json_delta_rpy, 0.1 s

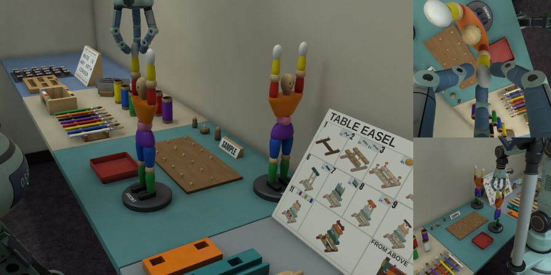R 359 36 397, -1 0 -100, -78 63 0, 25, tips 0 -20 147, 18 10 147, -18 10 147. Base. Camera 318 -963 593, 20 90 -40, 98 -20 2

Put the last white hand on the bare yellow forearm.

{"arm": {"grip": 0.22, "index": {"index_x": -1.9, "index_y": -0.7, "index_z": -0.4}}}
